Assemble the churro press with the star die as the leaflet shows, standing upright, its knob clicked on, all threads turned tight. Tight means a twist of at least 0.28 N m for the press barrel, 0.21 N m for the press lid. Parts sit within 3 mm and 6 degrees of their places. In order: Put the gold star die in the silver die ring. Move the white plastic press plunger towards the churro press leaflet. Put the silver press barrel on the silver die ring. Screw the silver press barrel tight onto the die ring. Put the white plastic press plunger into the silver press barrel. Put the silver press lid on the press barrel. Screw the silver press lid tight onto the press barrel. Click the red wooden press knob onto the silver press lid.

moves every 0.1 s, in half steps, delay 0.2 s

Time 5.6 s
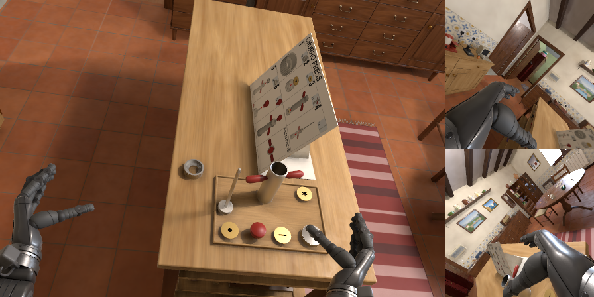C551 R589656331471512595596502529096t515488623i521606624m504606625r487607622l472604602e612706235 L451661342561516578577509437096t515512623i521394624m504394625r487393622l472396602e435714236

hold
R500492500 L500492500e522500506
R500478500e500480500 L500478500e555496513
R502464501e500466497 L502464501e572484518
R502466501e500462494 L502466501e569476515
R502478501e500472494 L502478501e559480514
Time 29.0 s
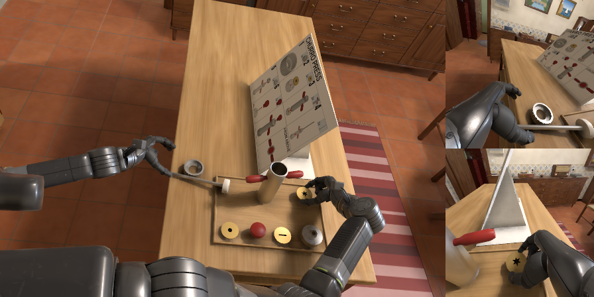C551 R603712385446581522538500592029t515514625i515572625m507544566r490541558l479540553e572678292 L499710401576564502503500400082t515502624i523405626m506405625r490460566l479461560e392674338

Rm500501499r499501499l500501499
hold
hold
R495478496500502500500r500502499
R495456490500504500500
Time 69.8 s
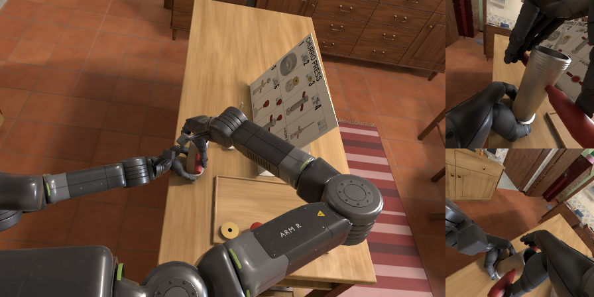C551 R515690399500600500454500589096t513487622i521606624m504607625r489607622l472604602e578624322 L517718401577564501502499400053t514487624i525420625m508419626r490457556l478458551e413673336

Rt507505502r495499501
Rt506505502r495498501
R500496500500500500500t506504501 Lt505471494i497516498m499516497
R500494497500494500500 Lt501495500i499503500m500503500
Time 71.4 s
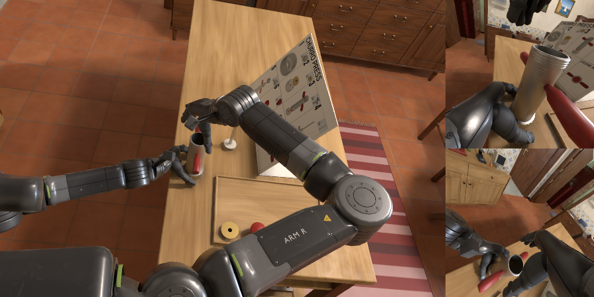C551 R515674399500600500445500583096t515488623i521606624m504607625r487607622l472604602e579620320 L517718401577564503503500400086t515501624i524405625m507396624r490459563l479461557e413675336

Rm500496500r500499500 Lm497502500
Ri498500500m500476497r500484501l500496502 Lm498503501
Ri495500500m500449480r501456492l501473506 Lm498504501
Ri495499500m502445457r502438464l506443491 Lm498505501
Rm502466457r502453448l507442462 Lm498506501
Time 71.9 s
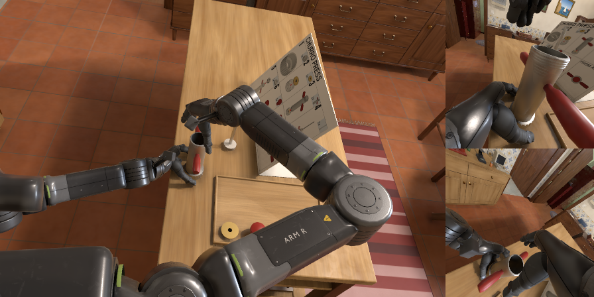C551 R515675399500600500445500583095t515488623i520606624m504590624r487596623l473600605e579620320 L517718401577564503503501400085t515501624i524406626m506396624r490459566l479461559e413675336

Rm502488474r502481456l503467454 Lm498507501
Rr501498479l501493471 Lm498508501
Rm500499495l500500490 Lm498508501
Rt500506501i499499500m500500496r500500498l501501495 Lt500497500i500501500m499505501
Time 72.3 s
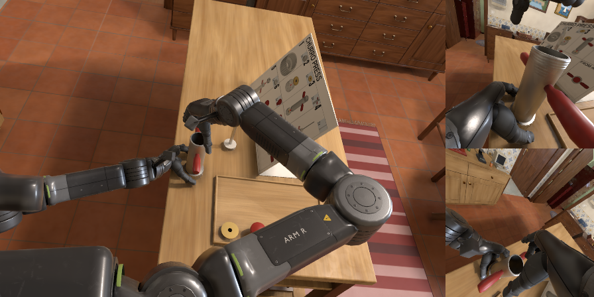C551 R515675399500600500445500583072t515488623i516605624m506544579r490540573l479538573e579620320 L517718401577564503503501400084t515501624i524406626m506397625r490459566l479461559e413675336

R504496501500508503500t500511501i499493501 L495498496498500496500i500503500m500506500
R512492505498516506500t500515501i500489501 L493492496498500490500e493502496
R522488511496530510500t500513500i500486501 L491484498499500480500m500505500e484512491
R529486515495544515500t500512500i500487500 L491474498501500472500m500504500e479520487
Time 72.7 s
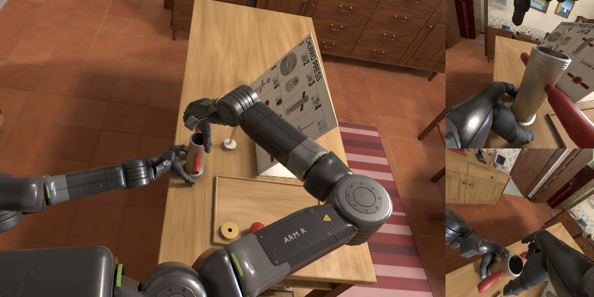C551 R516674399499600500448500585060t515496624i515600625m506544574r490540566l479539560e579620319 L516718401578563503504500400078t515499624i524408625m506403625r490459566l479461559e412675336

R537486519496556517500t500513500i500487500 L489474498502500464500e478530483
R540482521496560520500t500508500i500488500 L493466496502500462500e484528481
R544482522500562521500t500506500i500495500 L497470497500500463500e498532475
R545482521500562521500i500495500 L503472497502500464500e512534468
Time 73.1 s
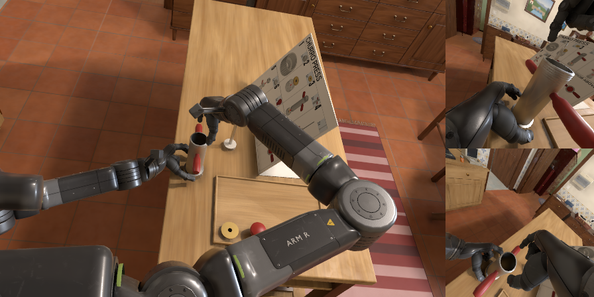C551 R522672403488599498477499597036t515513624i515583625m506544574r490540566l479539560e581621317 L515712401589546503504500400075t515498624i524409625m506408625r490459566l479461559e407680333

R544484520503562521500t500502500 L504478498502500473500
R541482520506562521500t501506499i501491499m500500499r500500499l500500499 L503484497501500480500
R541484520506564521500t500499500i500499500m500500499r500499500
R540482518509562521500t500499500m500500501r500499500 L498496499501498496500
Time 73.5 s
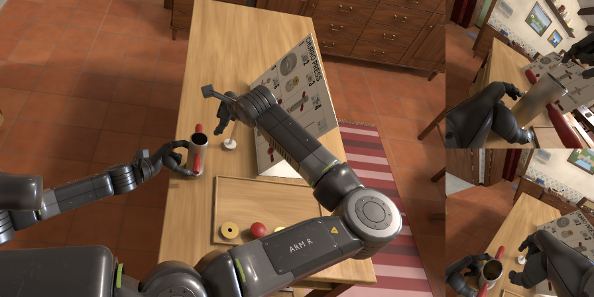C551 R531669408474596508521498598028t515517624i515576625m506544574r490540566l479539560e582622313 L516707401597526503503500400075t515498624i524409625m506408625r490459566l479461559e409686328

R540484518510562519500t499498500m500500501r500500501 L497496500
R540484518511564518500r500501500l500500501
R538484520514564517500
R537484519517562514500
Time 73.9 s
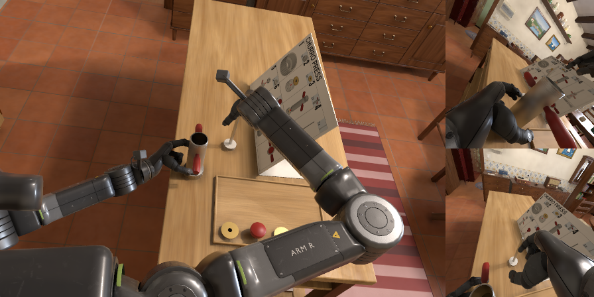C551 R540666413467591527561498579028t515517624i515576625m506544575r490540566l479539559e582623313 L517706401597523504504500400075t515498624i524409625m506408625r490459566l479461559e410687326

R533490520518560513500e489490522
R526496522516554512500
R513510522512540508500
R500522521507528504500
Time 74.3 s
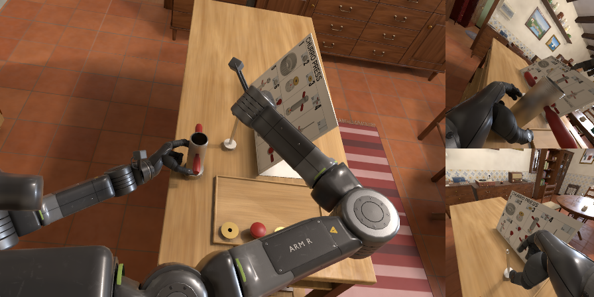C551 R547664417473584547586499551028t515517624i515576625m506544575r490541566l478539560e581622316 L517706401597523504504500400075t515498624i524409625m506408625r490459566l479461559e410687326

R495518515504514501500
hold
hold
hold
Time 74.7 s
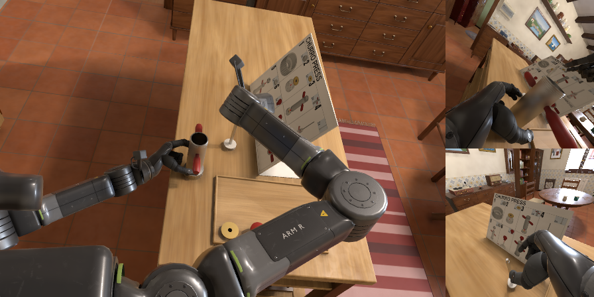C551 R549667422481580557595500531028t515517624i515576625m506544575r490541566l478539560e578621322 L516706401597523504504500400075t515498624i524409625m506408625r490459566l479461559e410687326

hold
hold
hold
hold
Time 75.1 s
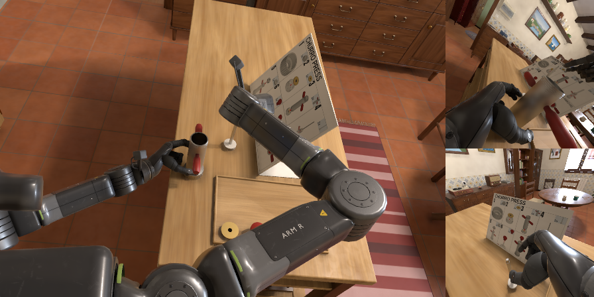C551 R549667422481580557595500531028t515517624i515576625m506544575r490541566l478539560e578621322 L516706401597523504504500400075t515498624i524409625m506408625r490459566l479461559e410687326

R496504505t500504500i500496500
R494512510t500505500i500495500
R491520513
R490522515t501504500i500495500
R493522515t500503500i499495500
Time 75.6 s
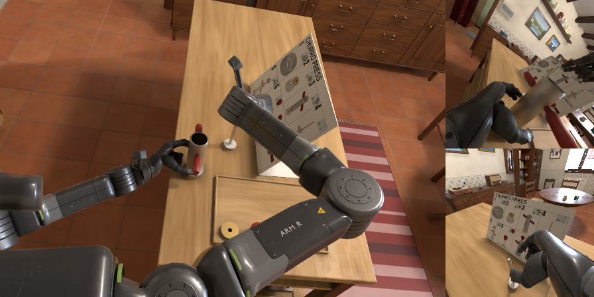C551 R548669424481580557595500531022t515521624i515572625m506544575r490541566l478539560e577621324 L517706401597523504504500400075t515498624i524409625m506408625r490459566l479461559e410687326

R493522515t500503500i500495500
R491520513t500503500i500495500
R492516512t500503500i500495500
R495508506t500504500i500495500
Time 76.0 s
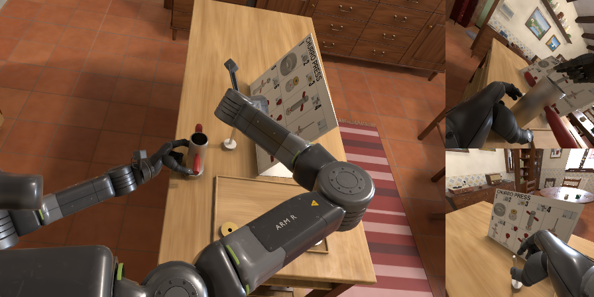C551 R547675428481580557595500531015t515525624i515566625m506544575r490541566l478539560e574622328 L517706401597523504504500400075t515498624i524409625m506408625r490459566l479461559e410687326

Ri501495500
Rt500504500i501495500
Rt500504500i501495500
Rt500504500i500495500
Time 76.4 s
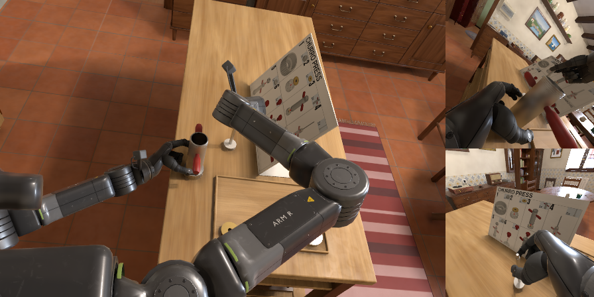C551 R546676429481580557595500531008t515528624i516560626m506544575r490541566l478539560e574623329 L517706401597523504504500400075t515498624i524409625m506408625r490459566l479461559e410687326

Rt500504500i500495500
Rt500504500i501494500
Rt500504500
Rt500503499i501495498m500500499l500500499
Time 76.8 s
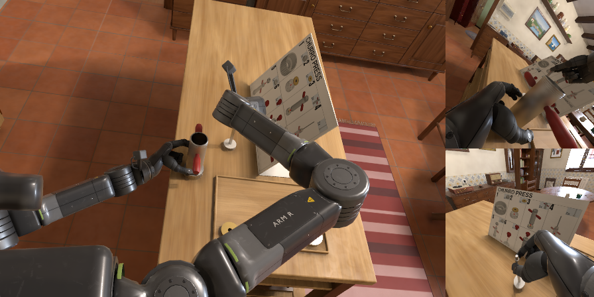C551 R546676429481580557595500531002t515533624i516555626m506544575r490541566l478539560e574623329 L516706401597523504504500400075t515498624i524409625m506408625r490459566l479461559e410687326

Rt500507498i501492497m500500497r500500497l501500497
R498498499500502500500t501508497i501491496
R498496499499502502500t501510497i501491497m500500497r500500497l501501497
R497496497499502502500m500500497r500500497l501500497
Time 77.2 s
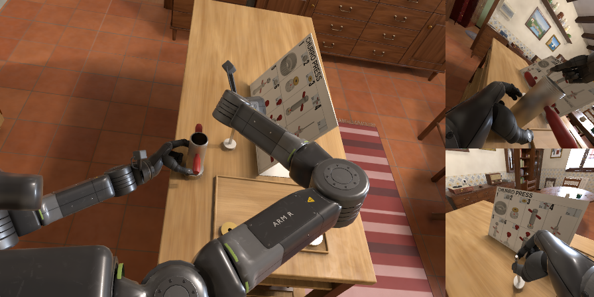C551 R546676429482580557595500531000t515533624i517553626m506544572r490540564l479539558e574623329 L516706401597523504504500400075t515498624i524409625m506408625r490459566l479461559e410687326

Rm500500497r500500497l500500498
Rm500500497r500500497l500500498
hold
Rm500500497r500501497l500501498 Lt500498500
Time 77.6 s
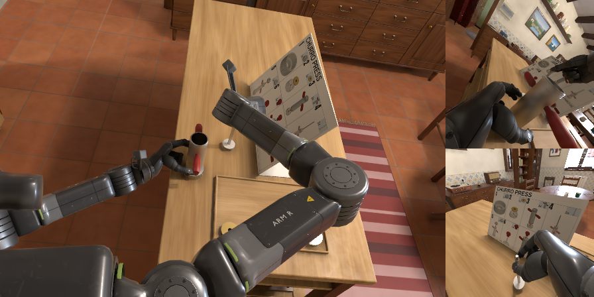C551 R546676429481580557595501530000t515534624i516553626m506544568r490540560l479540554e573623330 L517706401597523504504500400075t515498624i524409625m506408625r490459566l479461559e410687326

R500492497 Lt500494500i500505500m500505500
R500488497m500500497r500501498l500501498 Lt500494500
R498478496 Lt500494500i500504500m500505500
R497470497m500501498r499501498l500501498e502486494 Lt500494500i500505500m500505500
R495454496500498500500 Lt500495500m500505500
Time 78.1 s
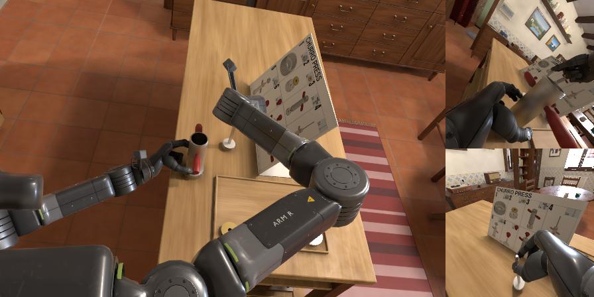C551 R547675429481580557595501530000t515534624i516553626m506544565r490541558l478541552e574623329 L517706401597523504504500400065t515493624i524413625m506413625r490459566l479461559e410687326

R492440493500496500500 Lt500495500i500505500m500505500
R489426488500496500500 Lt500496500i500505500m500505500
R488416484500494500500 Lt500496500i500505500m500505500
R480406480500492500500 Lt500501500i500505500m500505500
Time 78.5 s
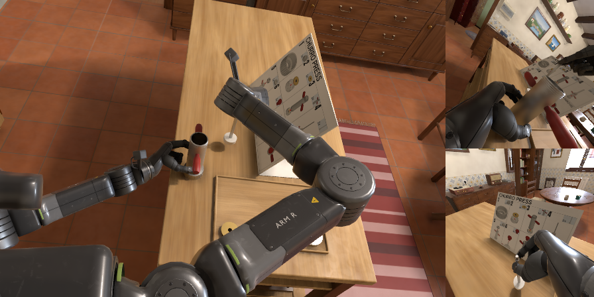C551 R546664428480580556595501532001t515534624i516553626m506545564r490542556l478542551e574619327 L516706401597523504504500400052t515486624i524419626m506419625r490459566l479461559e410687326

R474402475500492500500e503474487 Li500505500m500505500
R468402467501492498500e503470484 Li500505500m500502500
R459410456501490498500e503474484 Lt501490499i499504499m500504499
R451426450500488500500e505484485 Lt502472495i499512498m500512497r500500498l500500498
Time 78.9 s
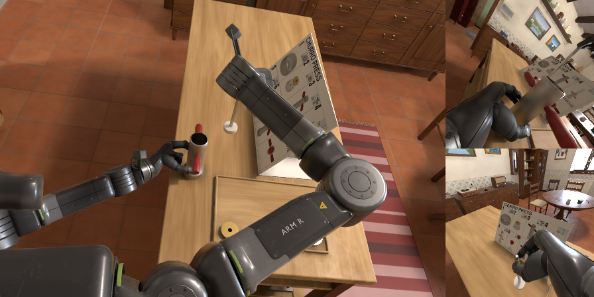C551 R541645423477580556593501537001t515534624i516553626m506545564r490542556l478542551e575614325 L516706401597523504504500400048t515487624i524424626m506424625r490459566l479461559e410687326

R445434442500488500500e503482487 Lt504457487i498520495m499519493r500500497
R443454440500490500500 Lt505455485i498523494m499522492l501500497
R442468442500490500500 Lt505455483i497525493m499524491r500500497
R448486447499492502500t503509498m500500499r500501500 Lt505455483r500500497l501499498
